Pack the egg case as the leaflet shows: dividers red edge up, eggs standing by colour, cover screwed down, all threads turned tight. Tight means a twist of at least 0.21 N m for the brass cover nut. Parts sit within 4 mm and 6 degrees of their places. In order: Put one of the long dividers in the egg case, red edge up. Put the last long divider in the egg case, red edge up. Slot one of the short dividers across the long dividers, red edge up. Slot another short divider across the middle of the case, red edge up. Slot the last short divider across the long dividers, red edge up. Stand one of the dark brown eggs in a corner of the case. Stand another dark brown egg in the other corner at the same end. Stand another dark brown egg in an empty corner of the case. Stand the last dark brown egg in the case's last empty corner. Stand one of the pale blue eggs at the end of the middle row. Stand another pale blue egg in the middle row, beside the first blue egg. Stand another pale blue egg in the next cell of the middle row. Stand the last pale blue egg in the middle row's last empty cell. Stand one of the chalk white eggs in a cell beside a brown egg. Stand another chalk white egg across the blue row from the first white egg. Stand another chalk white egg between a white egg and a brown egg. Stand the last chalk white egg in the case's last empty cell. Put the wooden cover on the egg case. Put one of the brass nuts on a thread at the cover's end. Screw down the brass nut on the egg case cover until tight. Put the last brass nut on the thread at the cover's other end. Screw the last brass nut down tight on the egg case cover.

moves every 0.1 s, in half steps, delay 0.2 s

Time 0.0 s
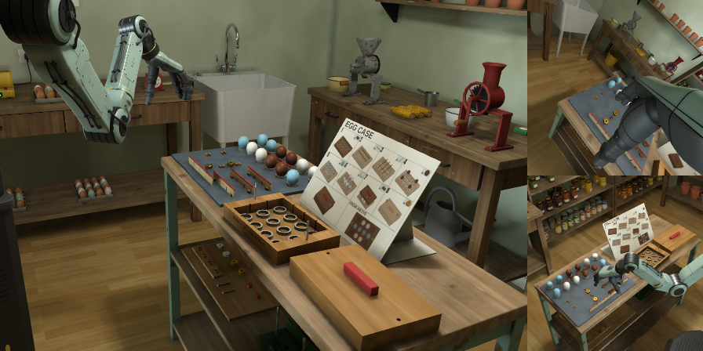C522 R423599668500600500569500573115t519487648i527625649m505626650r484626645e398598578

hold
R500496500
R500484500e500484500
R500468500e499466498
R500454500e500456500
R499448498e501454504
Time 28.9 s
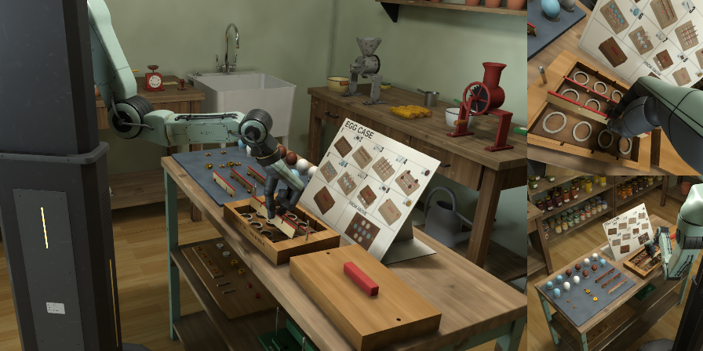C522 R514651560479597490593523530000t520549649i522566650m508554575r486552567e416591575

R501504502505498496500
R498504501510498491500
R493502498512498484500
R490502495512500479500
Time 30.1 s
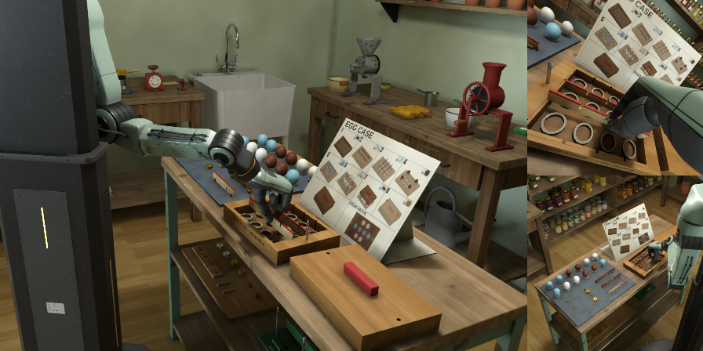C522 R512653559506600507594492533000t520549649i522566650m508554575r486552567e404595575

hold
R499506503496500499500
R499510503492500496500
R496514501
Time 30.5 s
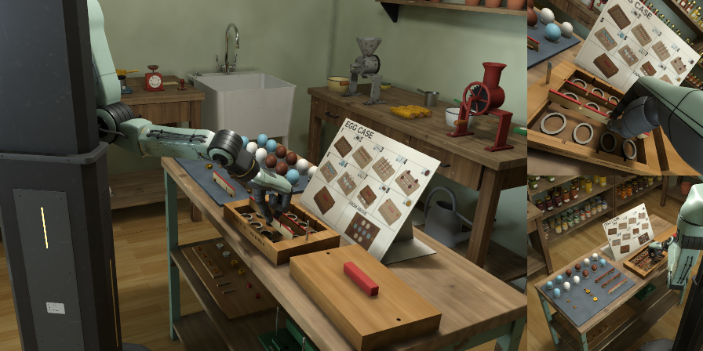C522 R512653559506600506594492533000t520549649i522566650m508554575r486552567e403595576

R498514501
R499514503
R499514503
R498514501
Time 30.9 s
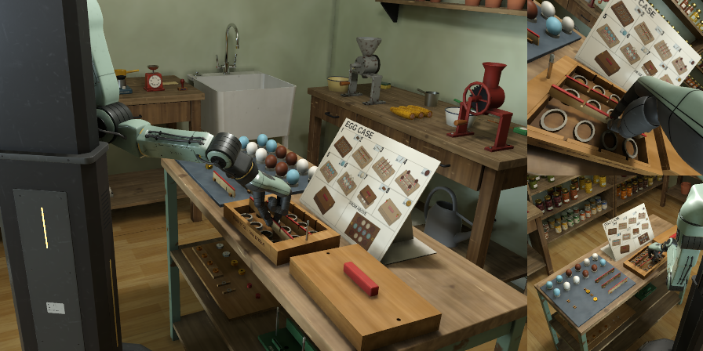C522 R512656559508600504594491533000t519549648i522566650m508554575r486552567e402596576

R500510500t502509497i502491497
Rt501503499i501497499
Rt500499500i500501500
R500498500
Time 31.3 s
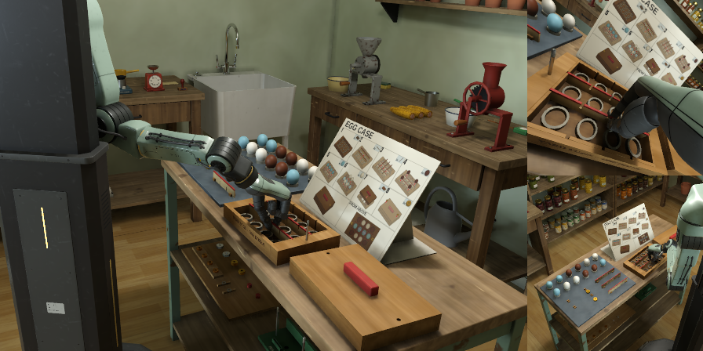C522 R512658559508600504594491533000t520549649i522567650m508554575r486552567e402596576

Rt500499500
Ri500501500
Rt500497500i499503500
Rt500492500i499507500m500498503r500498503
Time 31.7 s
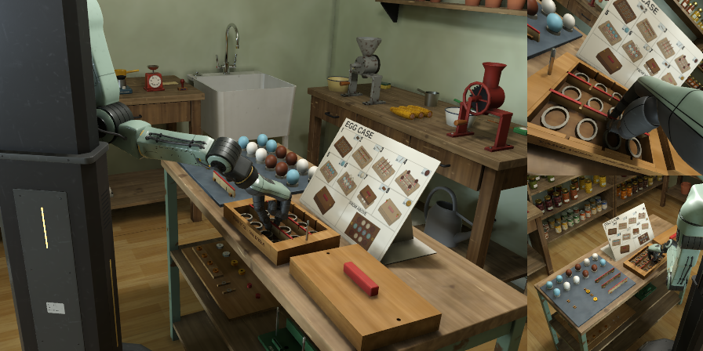C522 R512658559508600504594491533000t519547649i522568650m508554575r486552567e402596576

Rm500499505r500497507
R498484501t500494500i499504500m500499510r500497508
R498462501t500496500i500500501r500498508
R488444510t500499500i500499500m500500504
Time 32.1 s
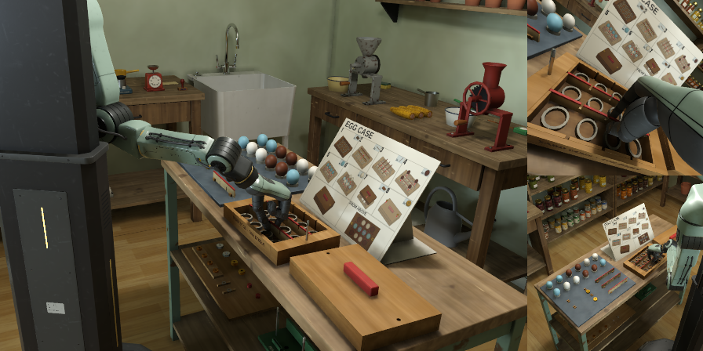C522 R512658559508600504594491533005t519540649i521574650m508553579r486549572e402596576

R470432526m500500503r500500503
R449446545499502503500r500500502
R433474561m499500503
R425494569499502504500m499500503
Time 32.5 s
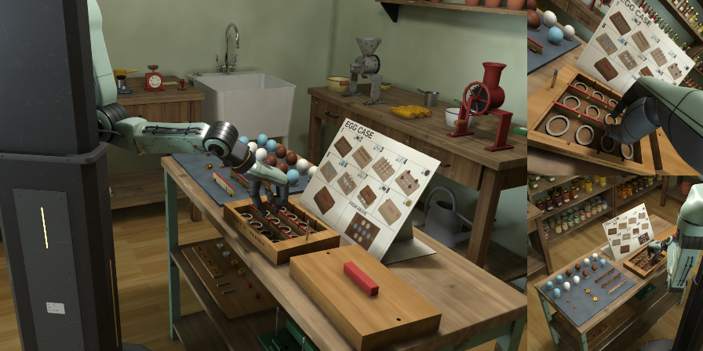C522 R508645563508600504594491533006t519538649i521574650m508552586r486548579e395597580

R425500574
R428502577m500500501
R433502580499500504500
R440502584499502504500
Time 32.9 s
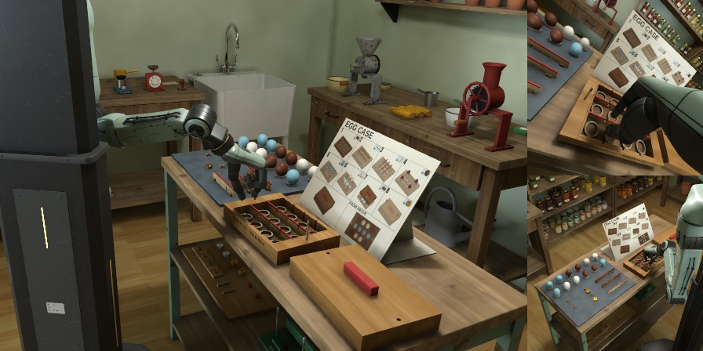C522 R489643581506600502595494532006t519538649i521574650m508552589r486548580e376598587

R448502589
R460500592501502502500
R470500591501502504500
R478502591501500504500
